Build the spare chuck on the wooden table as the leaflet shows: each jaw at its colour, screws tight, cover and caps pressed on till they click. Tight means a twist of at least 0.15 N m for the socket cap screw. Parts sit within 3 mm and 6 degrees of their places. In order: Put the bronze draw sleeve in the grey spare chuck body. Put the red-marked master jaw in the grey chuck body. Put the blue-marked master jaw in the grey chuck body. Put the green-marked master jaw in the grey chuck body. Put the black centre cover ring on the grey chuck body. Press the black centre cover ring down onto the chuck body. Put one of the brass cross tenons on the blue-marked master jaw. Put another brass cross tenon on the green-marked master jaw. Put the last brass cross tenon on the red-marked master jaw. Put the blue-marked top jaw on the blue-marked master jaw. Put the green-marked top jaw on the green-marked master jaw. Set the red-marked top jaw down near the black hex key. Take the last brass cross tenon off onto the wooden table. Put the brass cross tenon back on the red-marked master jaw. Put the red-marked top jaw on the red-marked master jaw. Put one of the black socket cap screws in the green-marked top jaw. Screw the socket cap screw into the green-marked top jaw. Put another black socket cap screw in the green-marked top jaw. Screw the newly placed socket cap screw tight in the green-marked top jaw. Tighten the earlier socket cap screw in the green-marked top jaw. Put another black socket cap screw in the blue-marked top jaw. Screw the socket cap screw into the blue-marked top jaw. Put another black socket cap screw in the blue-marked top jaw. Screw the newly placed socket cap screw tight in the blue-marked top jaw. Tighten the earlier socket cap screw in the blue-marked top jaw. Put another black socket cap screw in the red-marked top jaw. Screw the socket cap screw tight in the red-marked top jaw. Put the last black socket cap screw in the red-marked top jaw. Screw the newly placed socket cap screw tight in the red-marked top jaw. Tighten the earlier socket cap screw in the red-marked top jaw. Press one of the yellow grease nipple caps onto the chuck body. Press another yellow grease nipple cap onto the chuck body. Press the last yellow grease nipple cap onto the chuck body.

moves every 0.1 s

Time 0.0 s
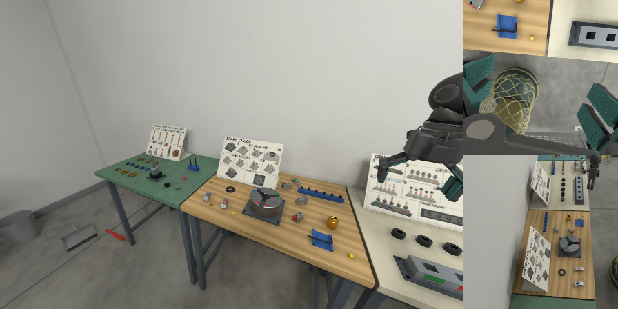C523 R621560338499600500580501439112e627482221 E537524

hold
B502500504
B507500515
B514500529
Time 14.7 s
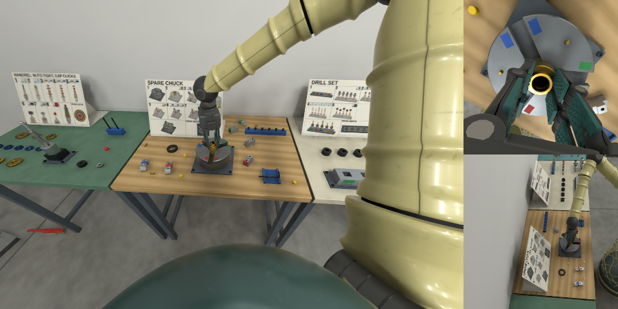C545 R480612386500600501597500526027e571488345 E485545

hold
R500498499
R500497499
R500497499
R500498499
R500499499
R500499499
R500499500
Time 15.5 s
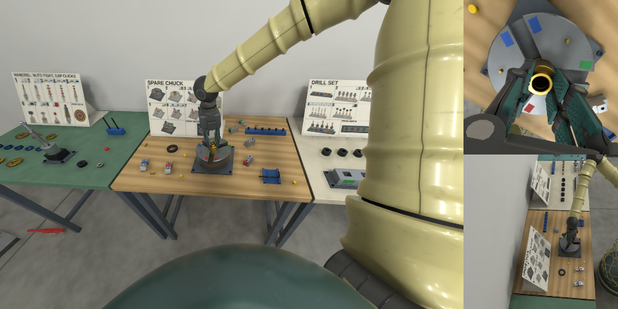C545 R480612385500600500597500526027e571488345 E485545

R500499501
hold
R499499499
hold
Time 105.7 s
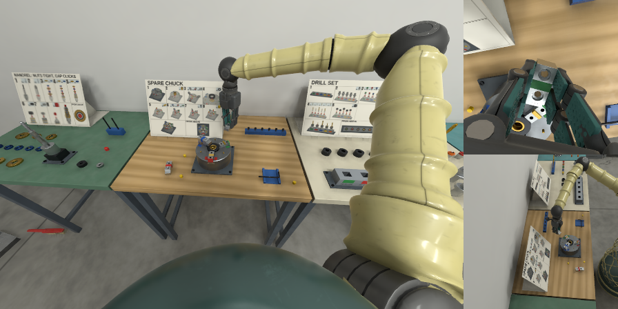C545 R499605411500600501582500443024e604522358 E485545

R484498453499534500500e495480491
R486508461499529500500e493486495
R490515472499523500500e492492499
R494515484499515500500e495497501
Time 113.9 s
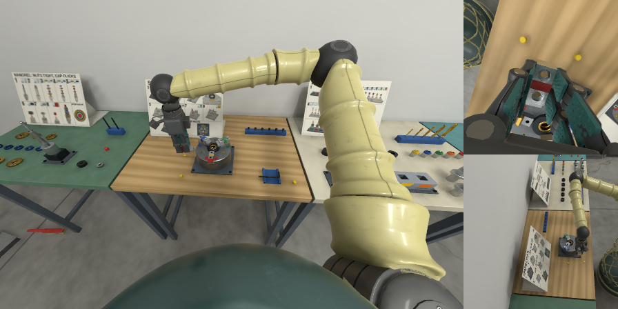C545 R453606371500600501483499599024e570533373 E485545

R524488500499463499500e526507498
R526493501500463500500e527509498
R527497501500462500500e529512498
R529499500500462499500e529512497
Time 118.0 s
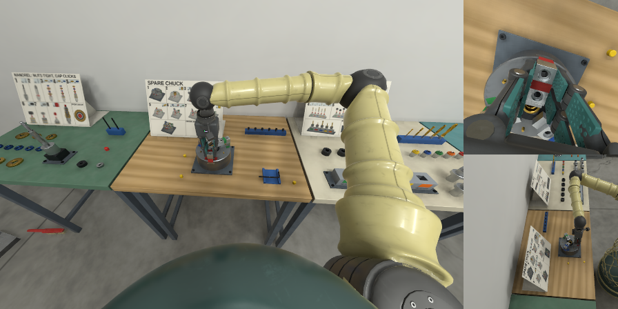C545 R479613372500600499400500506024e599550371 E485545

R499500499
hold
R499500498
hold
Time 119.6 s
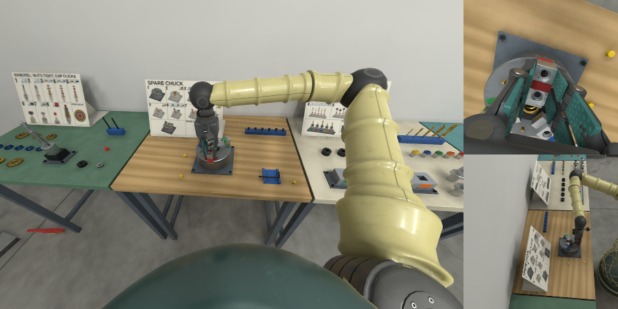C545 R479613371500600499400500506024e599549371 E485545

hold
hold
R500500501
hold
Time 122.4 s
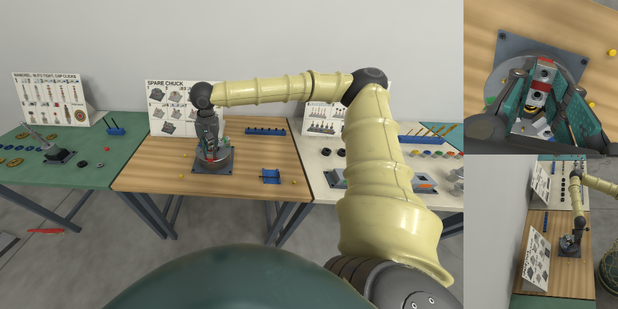C545 R479613372500600499400500506024e599549370 E485545

hold
hold
R499500499
hold
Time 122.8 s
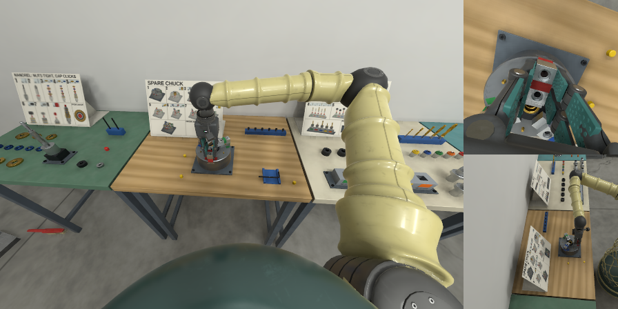C545 R479613371500600499400500506024e598549370 E485545

R499500498
hold
hold
R500500499
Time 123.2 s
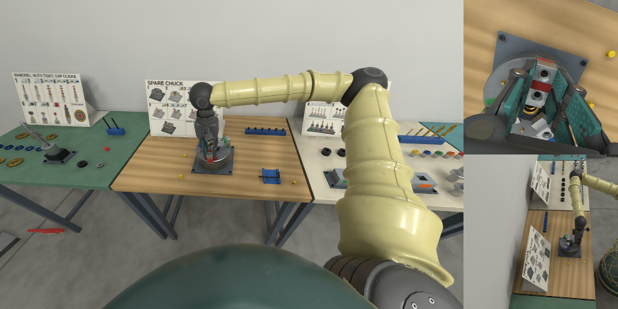C545 R479613371500600499400500506024e598549370 E485545

R500501498
hold
hold
hold
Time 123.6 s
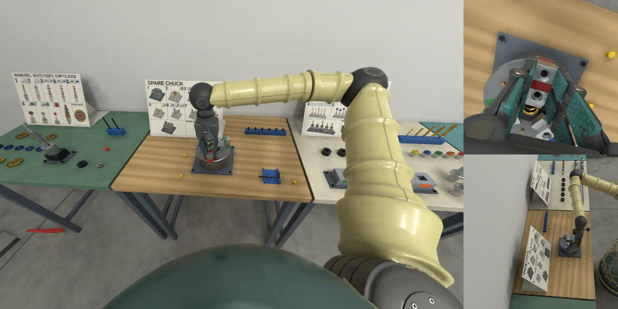C545 R479613371500600499400500506024e598548370 E485545

R500502501
R500503503e501506501
hold
hold
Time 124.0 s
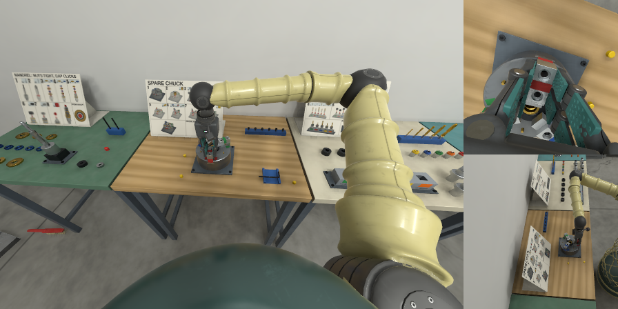C544 R479613371500600499400500506024e598550371 E485545

hold
hold
R500500500
R500497499
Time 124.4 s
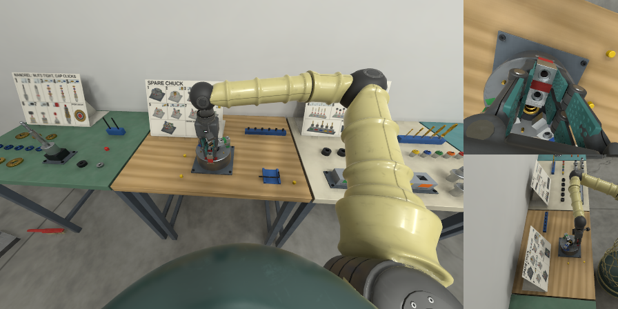C545 R479613371500600499400500506024e599549371 E485545

R499498498
R499501499
hold
hold
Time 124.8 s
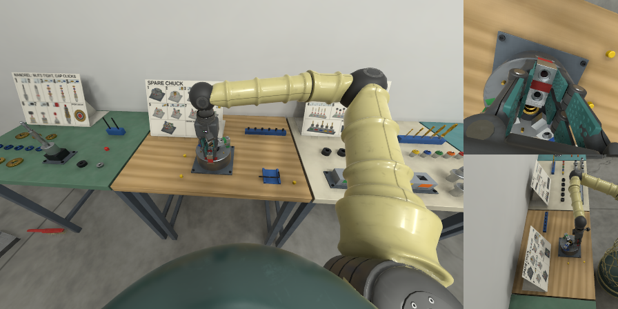C545 R479613371500600499400500506024e598549371 E485545

hold
R500500501
hold
R500500501
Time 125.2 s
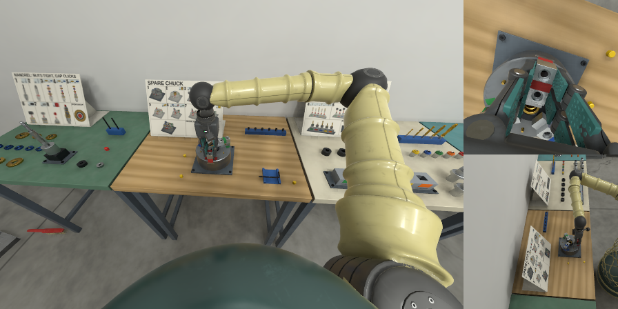C545 R479613371500600499400500506024e598549371 E485545

hold
R500500501
hold
R500500501
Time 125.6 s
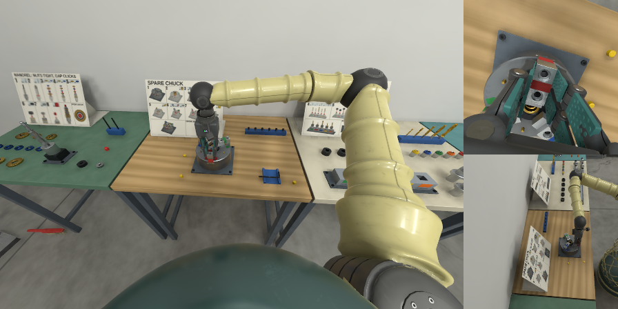C545 R479613372500600499400500506024e599549371 E485545

hold
R499500501
R499500501
R500500501
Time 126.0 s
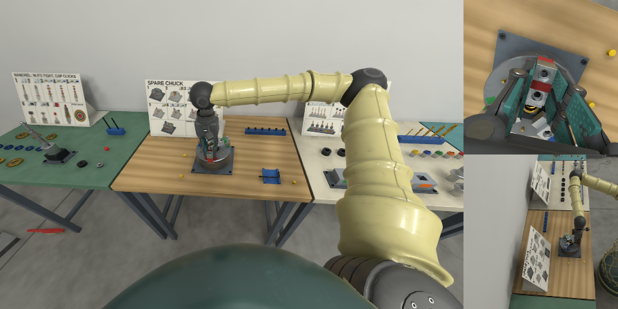C545 R479613372500600499400500506024e598549371 E485545

R500500501
R500501501
R500501501
hold
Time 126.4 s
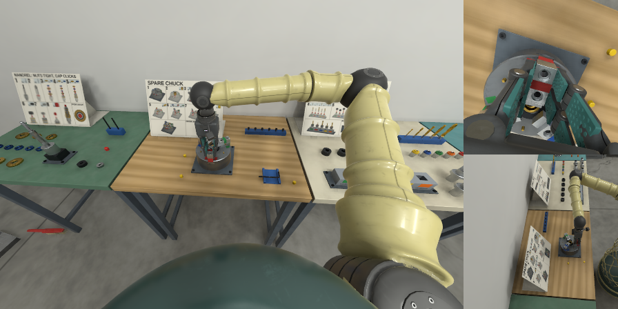C545 R479613372500600499400500506024e599549371 E485545

R499502499
R499503497
hold
hold
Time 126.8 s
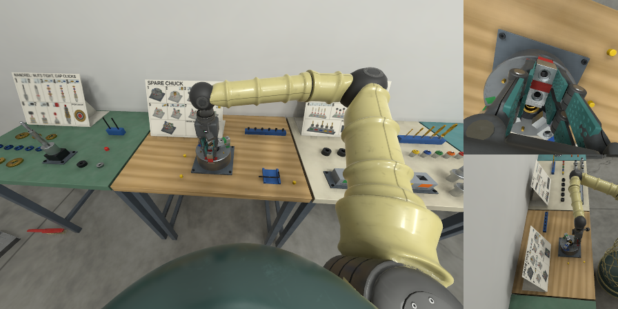C545 R479613372500600500400500506024e598549371 E485545

hold
hold
hold
R500500499
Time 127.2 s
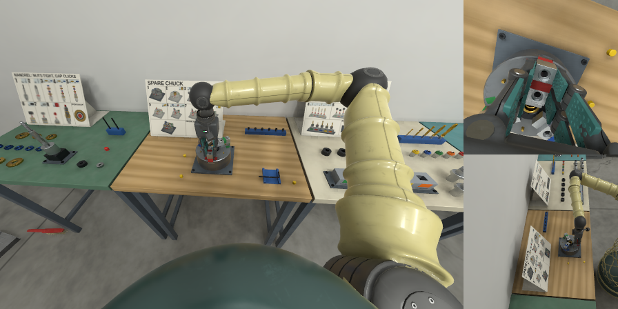C545 R479613372500600500400500506024e598549371 E485545

R500497500
R500492500
R499486500e501496499
R499480499e499495499
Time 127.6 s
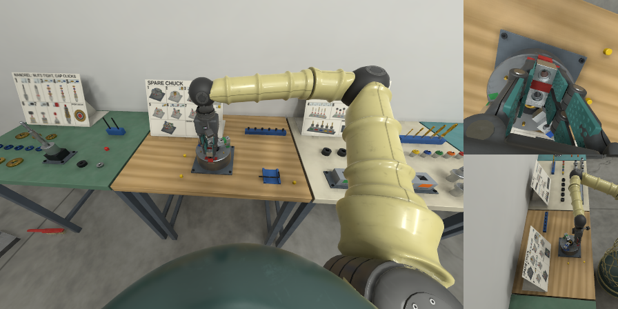C545 R479608372500600499400500506024e599547370 E485545

R500477499
R500484500
hold
hold
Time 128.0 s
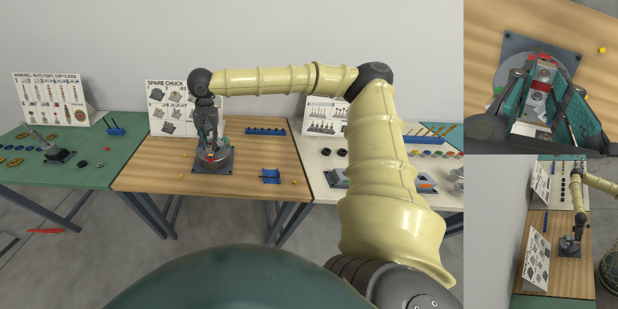C545 R479603372500600499400500506024e599545369 E485545

R499500500
R501499500
R506499501501500500500
R514500502
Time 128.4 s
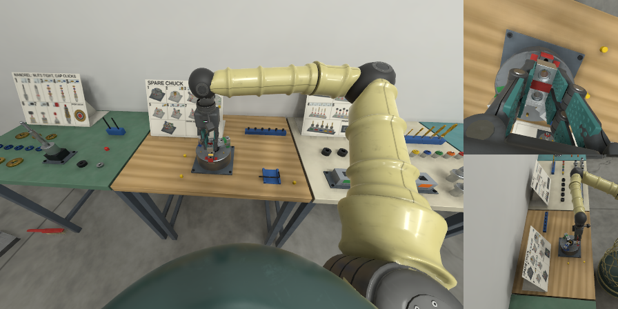C545 R481603372500600500400500506024e600545369 E485545

R527500504e526505490
R538499507e537508485
R545500508e542509481
R547501508e544509478
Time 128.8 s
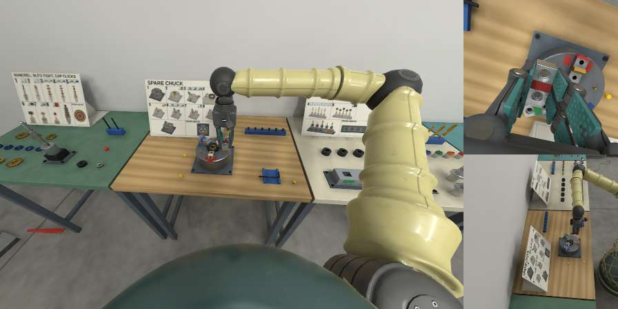C545 R498604375499600500400499506024e614548363 E485545

R544508507e539512479
R538517507e532515482
R530529506e525518486
R523538504e521520489
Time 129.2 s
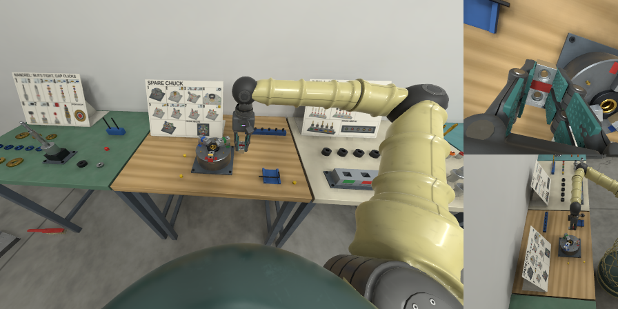C545 R512611378499600499400500506024e630554355 E485545

R519542503e515521492
R516541503
R513536502
R509527501501500500500
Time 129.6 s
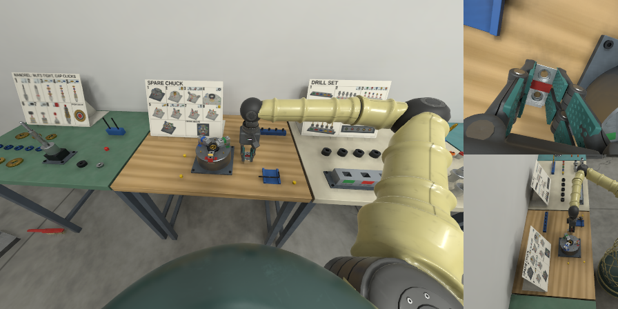C545 R520630379500600499400500506024e635562351 E485545

R504517500
R501508500
hold
hold
hold
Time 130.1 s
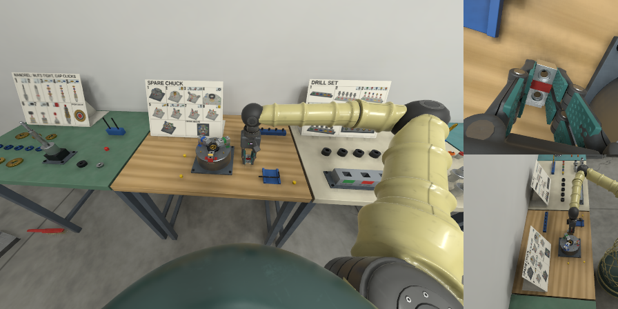C545 R521634379500600500400500506024e637564351 E485545

R499500500
R499502500
R499504499
R500504499e501506500
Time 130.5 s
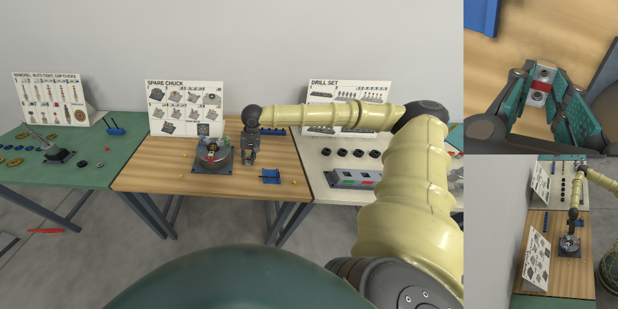C545 R521635379500600500400500506024e636564351 E485545

R500503500
R500499500
hold
hold
hold
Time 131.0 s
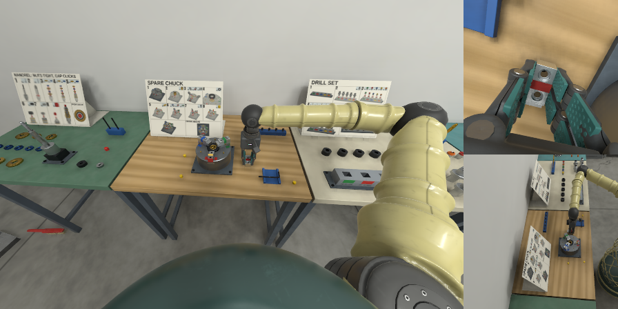C545 R521635379500600500400500506024e636565351 E485545

hold
hold
R499500500500500500513
hold
hold
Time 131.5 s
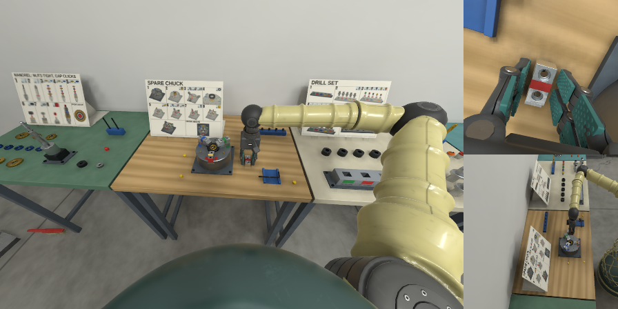C545 R521635379500600500400500506038e636565351 E485545

hold
R500499499
R500495499
R499490500
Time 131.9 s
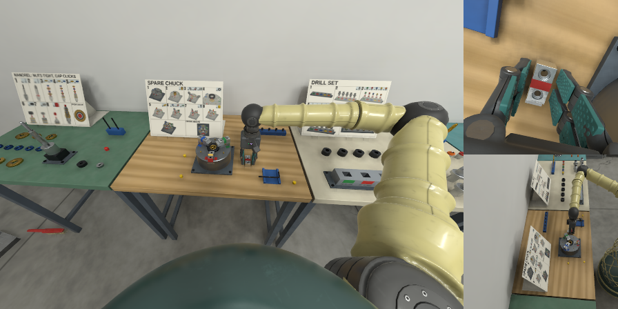C545 R521634379500600500400500506038e637565351 E485545

R497481499
R493472498
R487464496
R482461495
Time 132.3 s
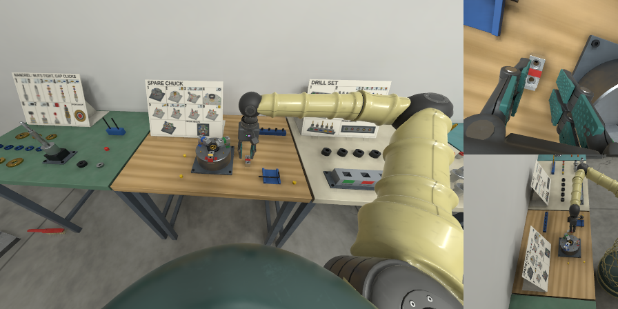C545 R517621378500600500400500506038e635559352 E485545

R476461494e481480511
R471465492e476482514
R465475490e469484518
R459485489e463487521
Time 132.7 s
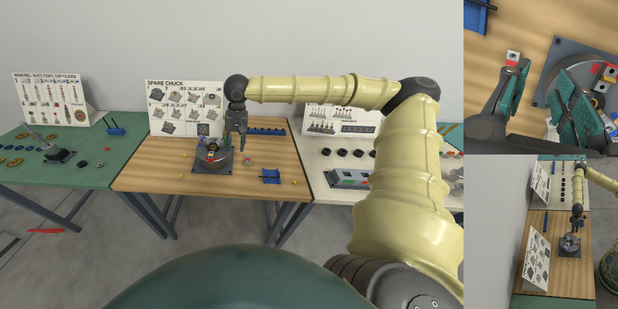C545 R504608375500600500400500506038e624551358 E485545

R455494488e459489522
R454500487e457491521
R457505488e459494519
R463508490e465499516
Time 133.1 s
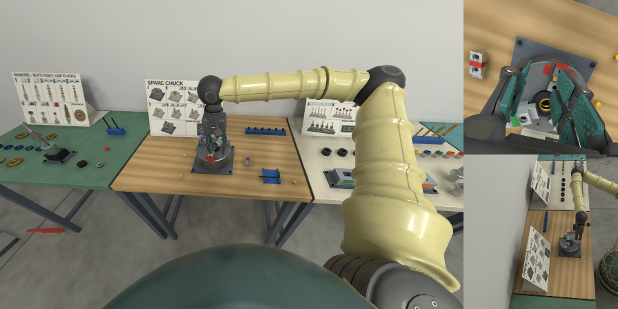C545 R485608369501600500400501506038e606546367 E485545

R475509493
R486508496
R494504498
hold
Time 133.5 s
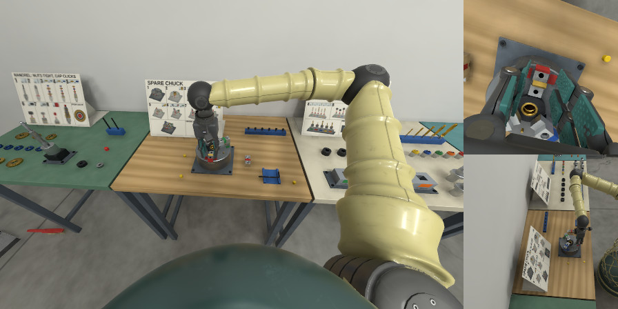C545 R479611368500600500400500506038e598547370 E485545

hold
R501500500500500500497
R500503500
R499506500500500500496
R498509499
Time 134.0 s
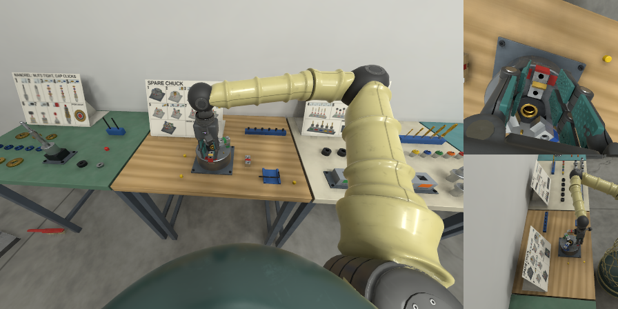C545 R479612368500600500400500506038e598547370 E485545

R499510499
R499508500
R500505500
hold
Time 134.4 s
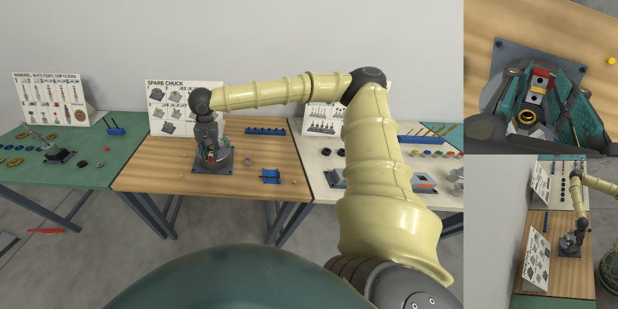C545 R479616368500600500400500506034e598548371 E485545

hold
R499500500500499500477
hold
hold
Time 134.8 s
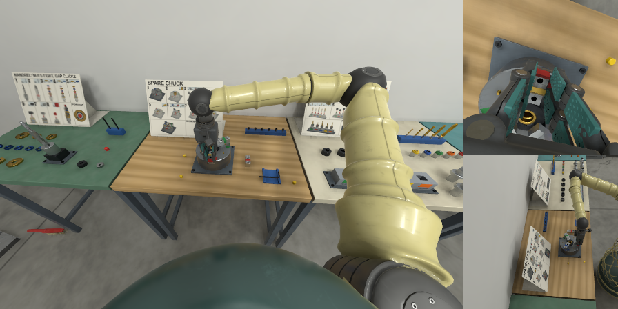C545 R479616368500600500400500505021e598548371 E485545

hold
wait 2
R500496499
R501491499e503500499
R506482497499501500500
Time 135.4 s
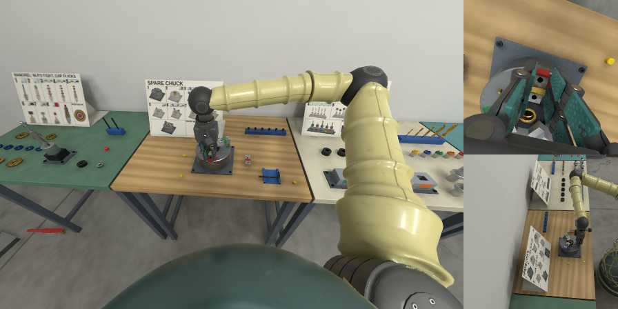C545 R479614368500600500400500505020e598548370 E485545

R514476495498501500500
R526477490497500500500
R537485486496500500500e538501483
R543500484495500500500e543513482
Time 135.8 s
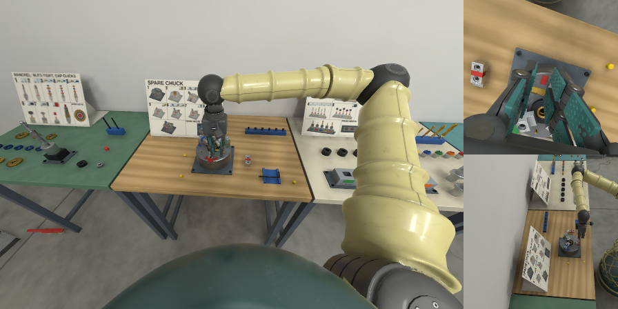C545 R490605364500600497400500506020e610546365 E485545

R544515484494500500500
R540528485494500500500
R536536485495499500500
R533539486496500499500e533526483
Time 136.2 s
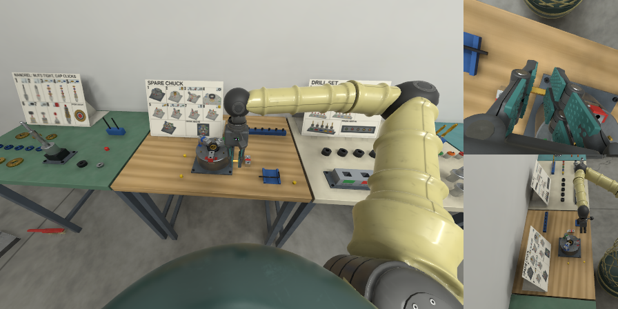C545 R507616357499599489400499505021e627554356 E485545

R530540488496500499500e529526484
R523537492496500500500e520522487
R514530494497500500500e512515492
R506520497e505510497
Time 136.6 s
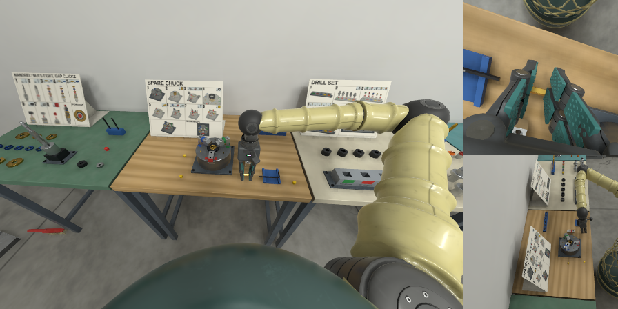C545 R517632353499599483400500506021e636564351 E485545

R502510499
R500504499
hold
hold
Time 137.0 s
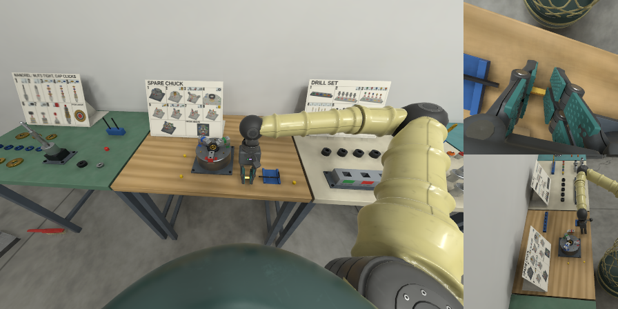C545 R518635353499599483400500506020e637566351 E485545

hold
R500500500
R500502500
R499504500
R499504500
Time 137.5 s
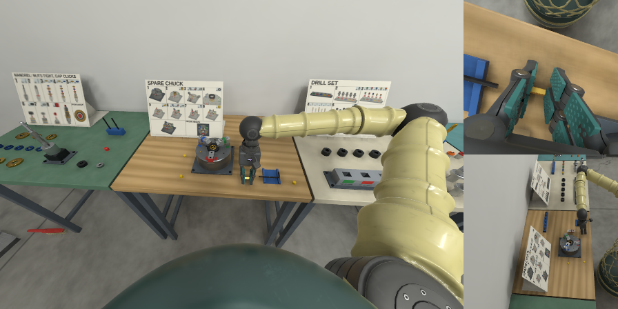C545 R518636353499599483400500506020e637566351 E485545

R499503500
R500500500
hold
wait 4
R499500500500500500513
